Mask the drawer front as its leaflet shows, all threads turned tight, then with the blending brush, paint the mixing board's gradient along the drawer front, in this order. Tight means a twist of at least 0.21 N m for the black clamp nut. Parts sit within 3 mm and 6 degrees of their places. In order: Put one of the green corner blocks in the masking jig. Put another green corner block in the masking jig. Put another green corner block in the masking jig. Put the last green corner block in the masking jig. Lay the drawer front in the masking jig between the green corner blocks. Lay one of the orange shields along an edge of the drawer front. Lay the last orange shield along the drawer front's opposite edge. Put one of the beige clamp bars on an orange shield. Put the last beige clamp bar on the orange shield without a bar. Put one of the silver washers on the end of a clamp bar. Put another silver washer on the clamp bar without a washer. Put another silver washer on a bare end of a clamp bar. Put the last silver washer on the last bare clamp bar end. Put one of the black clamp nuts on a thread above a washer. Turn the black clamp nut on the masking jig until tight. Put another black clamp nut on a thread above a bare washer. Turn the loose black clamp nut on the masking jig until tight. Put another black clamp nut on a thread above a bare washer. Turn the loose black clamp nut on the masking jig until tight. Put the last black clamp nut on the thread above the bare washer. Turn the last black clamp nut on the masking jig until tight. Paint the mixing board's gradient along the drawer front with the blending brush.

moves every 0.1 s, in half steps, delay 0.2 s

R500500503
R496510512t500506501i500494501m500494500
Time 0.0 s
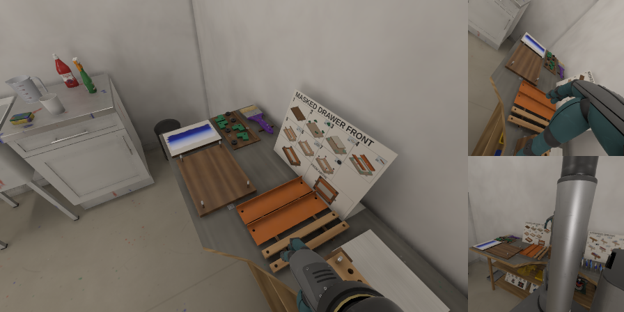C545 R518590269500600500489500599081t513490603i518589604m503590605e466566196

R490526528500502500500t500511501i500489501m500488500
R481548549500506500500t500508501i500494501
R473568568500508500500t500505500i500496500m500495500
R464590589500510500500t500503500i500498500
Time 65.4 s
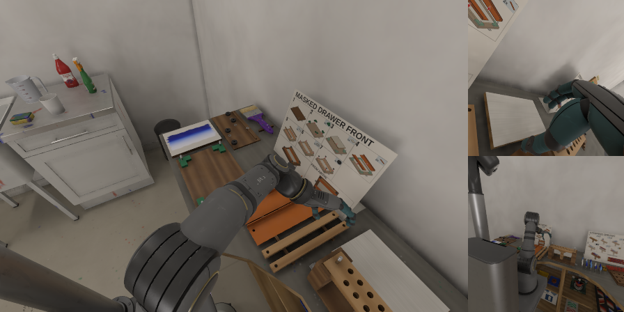C545 R561632317535593485585462463062t513502604i518577605m504577605e482570268

hold
hold
hold
hold
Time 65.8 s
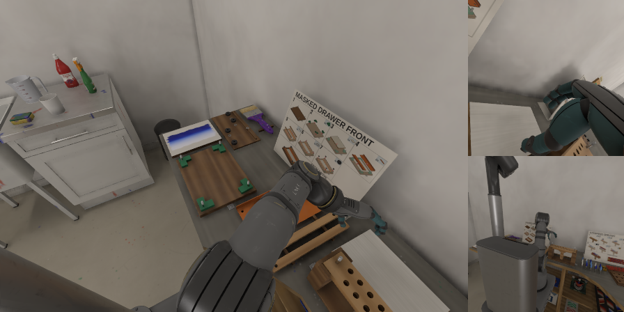C545 R573632312534593485585463463062t513502604i518577605m504577605e494570264

hold
hold
hold
R517506504
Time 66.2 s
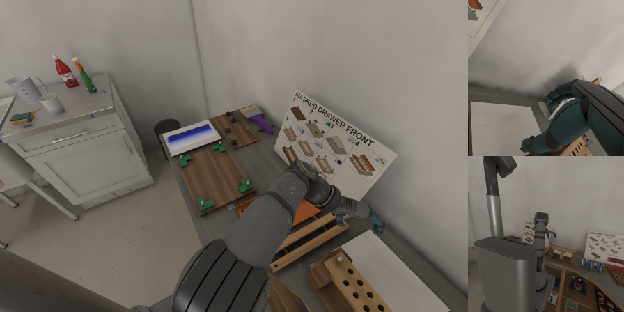C545 R572632312534593485585462463062t513502604i518577605m504577605e494570264

R536516509
R561536517
R578556522
R587582527
R585604526
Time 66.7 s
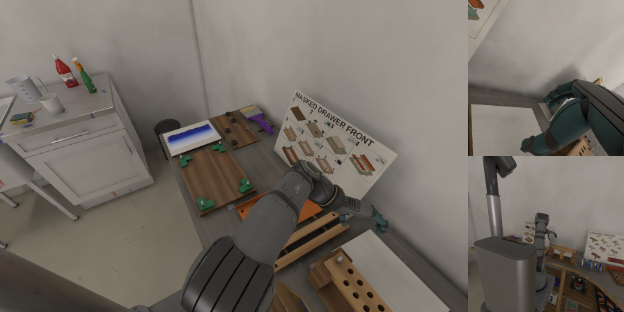C545 R576634313534593485585462463062t513502604i518577605m504577605e497572266

R570614521
R551612513
R532594508
R516572503
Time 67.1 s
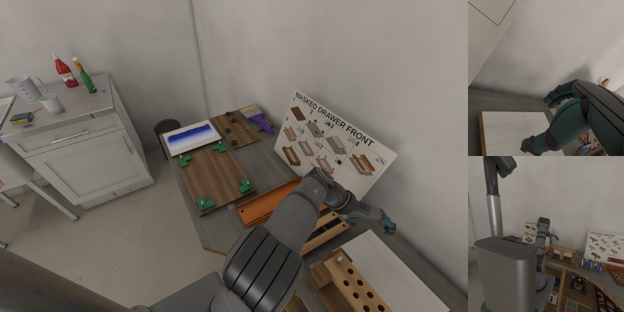C545 R588647318534593485585463463062t513502604i518577605m504577605e507581274

R507546501
hold
R500510500500498500500
hold
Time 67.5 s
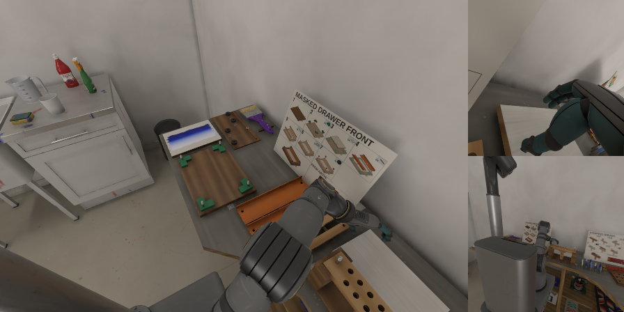C545 R592660319534593485585462463062t513502604i518577605m504577605e512588278

hold
hold
hold
hold
R501498496
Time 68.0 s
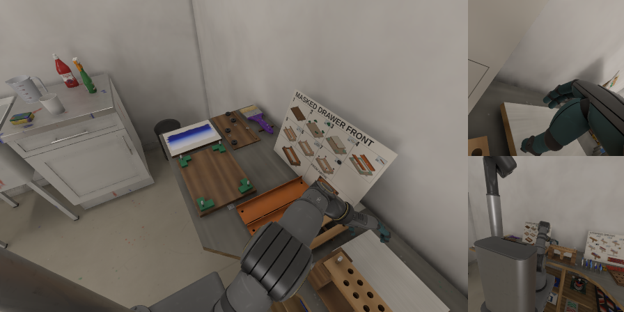C545 R592661319535593485585462463062t513502604i518577605m504577605e512588278

hold
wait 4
Rt500498500i500502500m500495499
Rt500495500i498506500m500478492
Rt499490500i496510500m501466477
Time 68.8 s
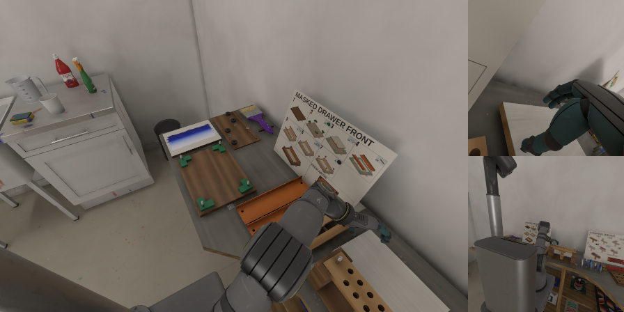C545 R592661318535593485585462463062t513502604i518577605m504577605e512588278

Rt500489499i496509499m501467464
Ri498506499m500482469
Rm500492480
Ri498501500m501498492
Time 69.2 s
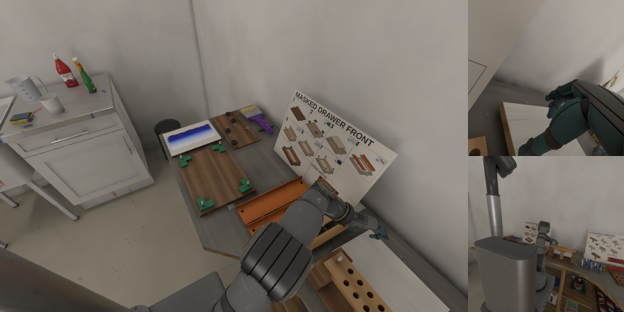C545 R592661318534593485585462463059t512493604i516586605m505544584e512588278

Rm501499495
R500500500t500502501i499498501
R500504500t500507501i500493501
R500510500t500510498i500487494
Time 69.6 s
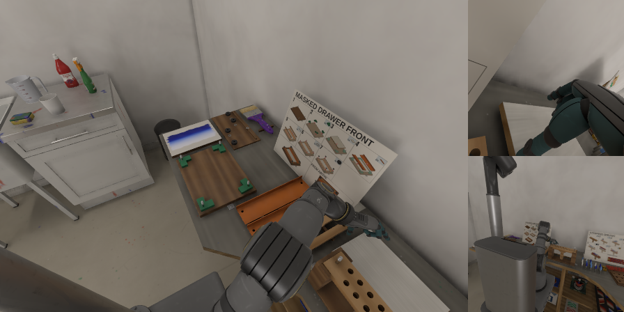C545 R592661318534593485585462463060t513490603i513588604m505537564e512588278

R500516500t500512494i500488492
R500518500i500493490
R500518500
R500518500t497500495i500500501
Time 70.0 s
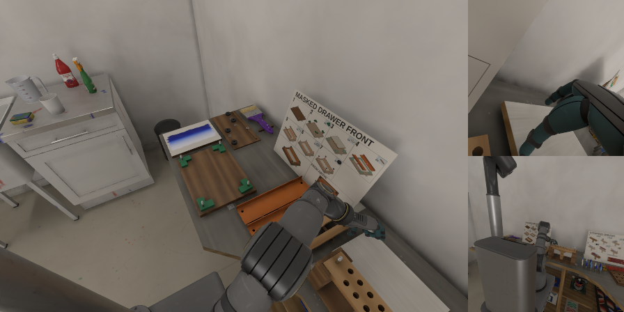C545 R592662319534593485585462463045t512498602i513574602m506537562e512588279

R501520498t500504498i501491500m500500499
R501520498t499489499i500500499m500499500
R501520498t499492499
R500522500t499496493
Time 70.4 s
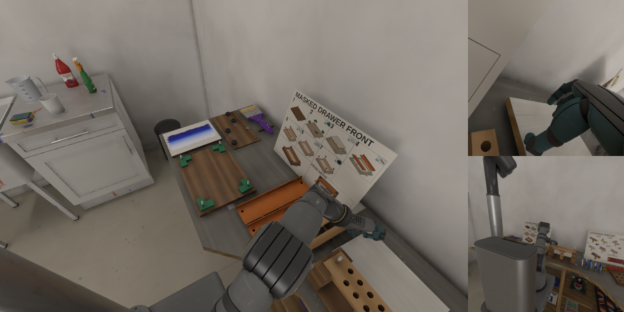C545 R592665319534593485585462463033t514509602i513572598m506537562e513590280

R500526500t499500493
R500530500t500504495i500499500
R501530498t501510501i501490499m500500498
R500530497t500501498i499500500m500501500
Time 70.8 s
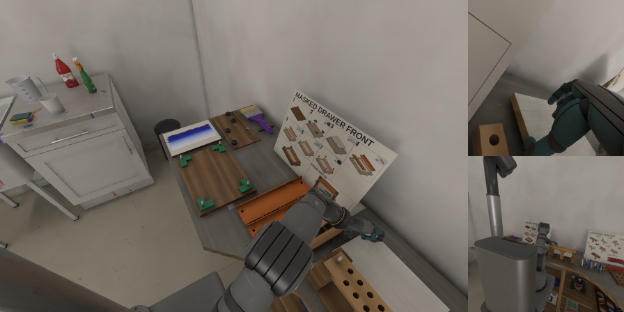C545 R592669319535593485585462463038t513504598i513573596m506536562e513591281

R501526496i500503500
R501520496t499495497
R504512493
R505506491t500499500
